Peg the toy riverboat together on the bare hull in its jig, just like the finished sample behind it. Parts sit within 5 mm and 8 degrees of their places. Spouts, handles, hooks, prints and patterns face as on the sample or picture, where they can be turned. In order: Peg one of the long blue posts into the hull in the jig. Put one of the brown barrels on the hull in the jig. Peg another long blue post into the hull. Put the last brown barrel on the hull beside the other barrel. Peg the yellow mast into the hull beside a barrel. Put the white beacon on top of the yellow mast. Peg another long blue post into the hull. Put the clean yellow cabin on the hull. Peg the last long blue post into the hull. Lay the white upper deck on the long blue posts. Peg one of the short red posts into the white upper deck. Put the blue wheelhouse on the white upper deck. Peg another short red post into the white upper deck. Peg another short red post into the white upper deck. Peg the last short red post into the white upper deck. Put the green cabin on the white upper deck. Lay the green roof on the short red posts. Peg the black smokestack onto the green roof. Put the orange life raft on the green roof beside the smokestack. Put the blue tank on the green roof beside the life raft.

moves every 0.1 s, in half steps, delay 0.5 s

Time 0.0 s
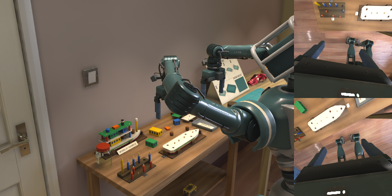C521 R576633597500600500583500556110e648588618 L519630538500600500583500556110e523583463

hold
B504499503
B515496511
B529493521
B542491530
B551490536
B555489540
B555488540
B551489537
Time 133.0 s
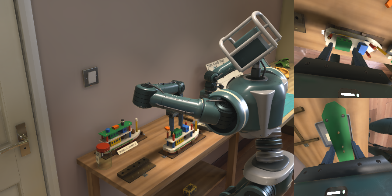C521 R583676647500600501573501432051e649601678 L531672594500600501566499575062e494605529

R430496425 L427526528500466500500e498514510
R430496425 L428528530500466500500e499516516
R430498425 L426532531501466502500
R431498427e415496447 L430536529501466502500
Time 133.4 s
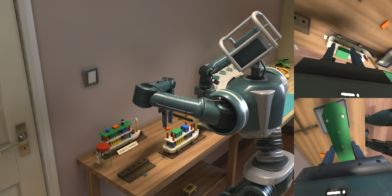C521 R572669635500600502573501432051e632594675 L517673599500600500547500588047e494606529

R431502427e419500443 L435540527500468500500
R432506429498500501500e425508442 L447542523502474499500
R442512440e437514447 L467538515503484501500
R455518451e450516456 L487528505501494502500
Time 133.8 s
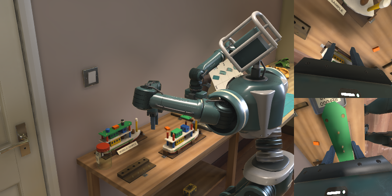C521 R556668618500600502573501432051e611592665 L500679606500600500523500597047e494609533

R474520471500500500500 L496514502
R489520488
R496514497
hold
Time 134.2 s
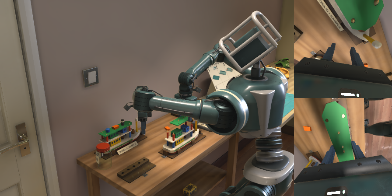C521 R542669603501600501573500432051e594594653 L489688610501600500503500600047e494614538

hold
hold
hold
hold
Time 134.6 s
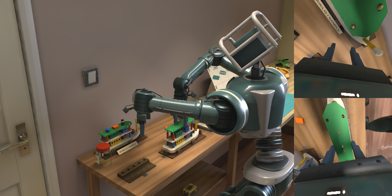C521 R538673598501600501573500432051e589596648 L488690611500600500503500600047e494615538

hold
R498496501498498501500
R498492501
hold
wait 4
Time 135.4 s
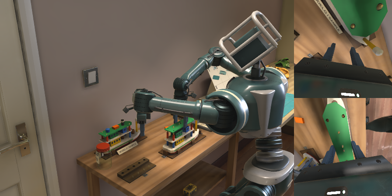C521 R538673598500600500573500432051e590596649 L488690611500600501503499600047e494615538

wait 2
R500508500
R498516501499500498500
R500516500
R500512500
R500508500
R500508500
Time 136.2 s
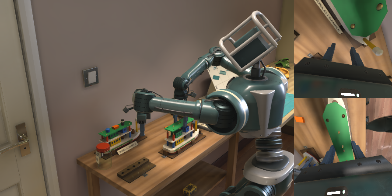C521 R538672599500600500574500432051e590596649 L488690611500600501503499600047e494615538

hold
hold
hold
hold
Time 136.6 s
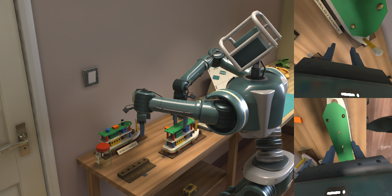C521 R538676599501600500574499432051e589598649 L488690611500600501503499600047e494615538

hold
R500510500
R500518500
R500524500
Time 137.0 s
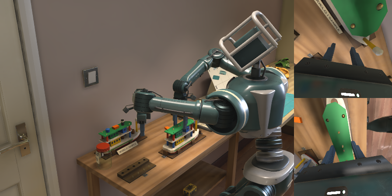C521 R538676599501600500574499432051e589598649 L488690610500600501503499600047e494615538

R501526502
R503524501
R503524501501500497500
hold
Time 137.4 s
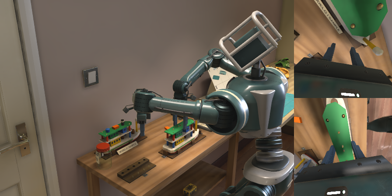C521 R538677599501600500574499432051e589599649 L488690610500600501503499600047e494615538

hold
hold
R501512502499500498511 L499496503
R500502500500500500500 L502492504500498500500
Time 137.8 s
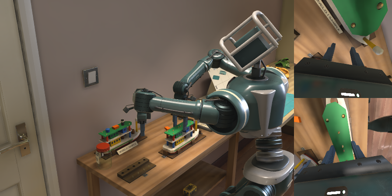C521 R538678598500600500574500432051e589599649 L488690610500600501503499600047e494615538

R497496499 L507486510500496500500
R499492498 L517484516500494500500
R501486502 L525488528500490500500
R503476505500498500500 L532494535500488500500
R511470517500494500500 L539498541500484500500
R520470535500488500500 L543502545500482500500
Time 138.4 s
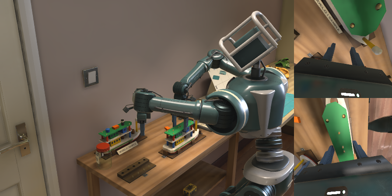C521 R537678599500600500574500432062e589599649 L489689611500600501502499600047e494615539

R534478557500482500500 L545506549500482500500e520498548
R543486575500474500470 L545508549500482500500
R551494586500470500500 L545508549500482500500
R553502590502470499500e577502557 L546510546500482500500
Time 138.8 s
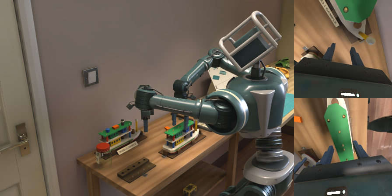C521 R538674599500600500575500433062e591597651 L495686618500600501493499600047e496614546

R553510590501470497500e577506550 L544512547500484500500
R553512590500470500500e580514547 L544514547500484500500
R554514592500470500500e583520543 L544516547500482500500
R553516590502470499500e581520535 L543518545502482499500
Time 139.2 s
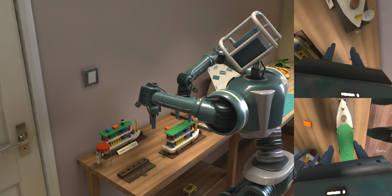C521 R546670613500600500584500446053e604596663 L505687628500600500479500598047e501615557

R553516590502470499500e579518527 L539520541502486499500
R553516590502470499500 L532522535501488502500
R553518590500470500500 L523524524501490502500
R553520590500470500500 L514524515500494500500
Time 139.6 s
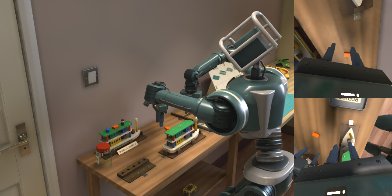C521 R558672633500600500594500467032e622599674 L515690639500600500467500594047e508617568

R550520589502470499500 L506518508
R550522589502470499500 L502512504
R552522588502470499500e560514499
R552520588502470499500 L500502500
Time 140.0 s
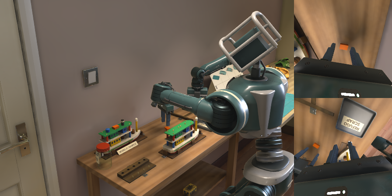C521 R569675654500600500599500490032e641604679 L523695647500600500456499590047e515621576

R550520589500468500500
R552524588500470500500
R552528588502470499500
R549530587502470499500
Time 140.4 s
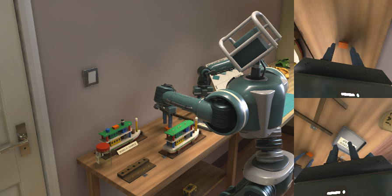C521 R581680674500600500599500512032e656609680 L524698649500600500455500589047e516623577

R544530577500474500500
R537530564501478502500
R523528540503486501500e500502500
R510522520502492499500e498502501
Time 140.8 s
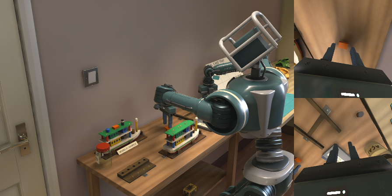C521 R592685693500600500594500535032e665614679 L524698649500600500455500589047e516623577

R502510508e498504501
Re500502500
hold
R499500498
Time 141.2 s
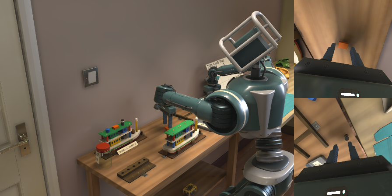C521 R602692709500600500586500551032e668616679 L524698649500600500455500589047e516624577

hold
hold
R500500500
hold
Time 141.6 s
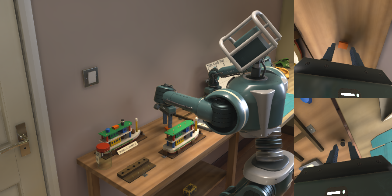C521 R602694711500600501585499553032e667617679 L524699649500600500455500589047e516623577

L500502500
R500508500 L500512500
R500516500 L500520500
R500528500 L499524503
R500536500500502500500 L498524501
R500532500 L500516500
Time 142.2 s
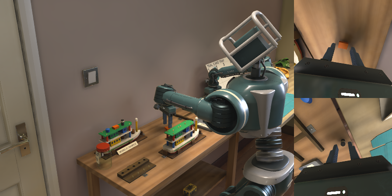C521 R602694710500600501585499553032e667617679 L524699649500600500455500589047e516623577

R500522500
hold
hold
R500500500500500500468 L500498500500498500460
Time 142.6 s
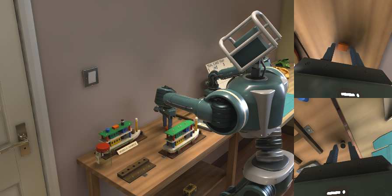C521 R602700710500600501585499553032e666619679 L524703649500600500455500589047e517626578

L500500500500498500460
L500500500500500500460
L500500500500500500465
hold
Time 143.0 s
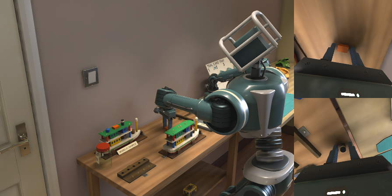C521 R602703710500600501585499553032e665620679 L524704649500600500455500589047e517627578

hold
hold
hold
R499488498 L500494500
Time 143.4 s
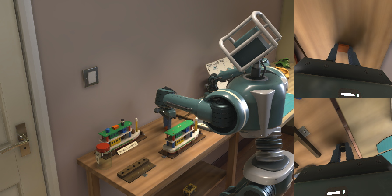C521 R602703710500600501585499553015e665620679 L524704649500600500454500589031e517627578

R496474493500498500500 L501484497500502500500
R486464473 L498472487500504500500
R474460453500496500500e497480499 L497464477500508500500e477466481
R462458434500494500500e491474500 L496460462500514500500
R456458419498494501500 L494456449500518500500
R454462414497494499500 L491456439499520498500
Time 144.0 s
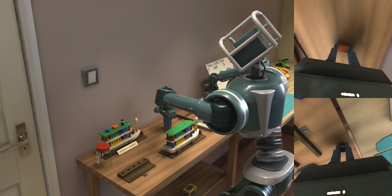C521 R602700710500600501585500553015e666619679 L524702649500600500455500589031e517626577

R452466415499494498500 L491458435497522499500
R451468413500494500500 L493462434500524500500
R453470412500494500500 L493462434500524500500
R453470412498494501500e449474501 L492464432497524499500
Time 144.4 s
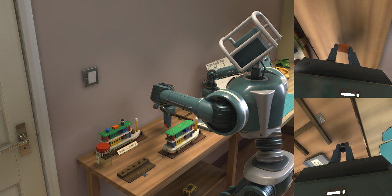C521 R594691696500600501583500556015e665615679 L523693641499600501464499593031e510618570

R450472411498494501500 L491466430497524499500e477472438
R450472411500494500500 L491466430500524500500
R450472411500492500500 L491466430500524500500
R451474413498492501500 L491468430497524499500
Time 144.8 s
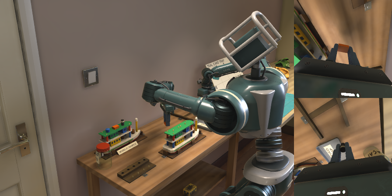C521 R584684676500600501580499560015e657611680 L521684627500600501481499598031e501611556

R451476413498494501500 L491470430497524499500
R450476411500494500500e419474478 L491470430500526500500
R449474409500494500500e416474471 L492472428500526500500
R449476409500494500500e417478466 L492474428498524501500
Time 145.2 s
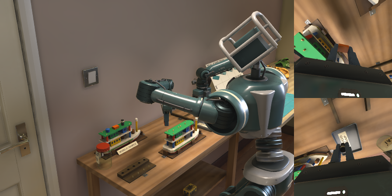C521 R572677656500600501577499564015e642605679 L520677611500600501500499600031e496606541

R452480410500494500500e419482460 L492478428498524501500
R451480413498492501500e421486455 L491484435499524498500
R451482413498492501500 L491490444499520498500
R455490422500494500500 L494502458498514501500
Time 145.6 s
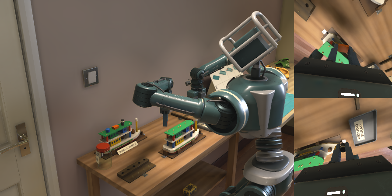C521 R561672637500600501574499568015e624600675 L518670595500600501519499598031e494604525

R466500439500496500500 L496512471498510501500
R478510462 L499514485
R488514481 L500514496500502500500
R497510495
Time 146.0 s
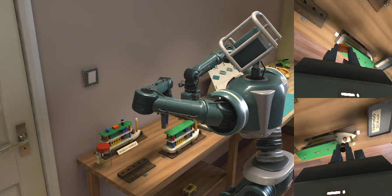C521 R551667617500600501570499571015e606597665 L516666581501600501536499593031e494605509

R500504500 L500502500
L500500500
hold
hold
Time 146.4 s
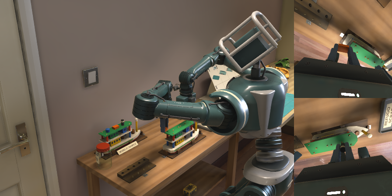C521 R545669607501600501569499573015e598598658 L516669576500600500541500591031e495607505

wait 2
R500508500501498502500
R500516500
R500520500
R500522500
R500522500
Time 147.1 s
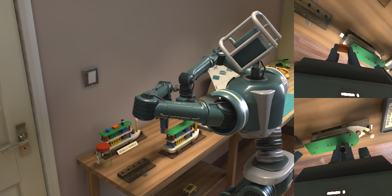C521 R545669607500600501569499573015e598598658 L516669576500600500541500591031e495607505

R502520499
R502514499
hold
hold
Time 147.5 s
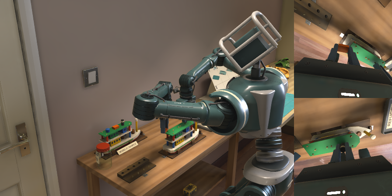C521 R545673607500600501568499573015e597600659 L516669576500600500541500591031e495607505

hold
hold
R500506500500498500511
R500500500
